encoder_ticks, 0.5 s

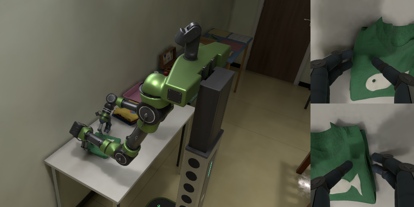R joints -7 22 72 48 -87 98, 595 -50 50, -1 15 -99, 0 -99 -15, 34, tips 0 -26 145, 12 25 147, -12 25 147. L joints -1 16 80 48 -88 100, 582 111 49, 2 -15 -99, 12 -98 15, 33, tips 0 26 146, 12 -25 147, -12 -25 147. Torso joints 649. Base. Camera -393 1144 1328, 38 -74 -55, -86 -50 8
1963,2294,2869,2595,1057,3163,34,0,-26,145,12,25,147,-12,25,147,2037,2235,2954,2594,1046,3181,33,0,26,146,12,-25,147,-12,-25,147,649,0,0,2048

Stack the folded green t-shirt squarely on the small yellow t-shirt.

1959,2295,2855,2596,1070,3154,34,0,-26,145,12,25,147,-12,24,147,2035,2235,2944,2594,1058,3177,33,0,26,146,12,-24,147,-12,-25,147,649,0,0,2048
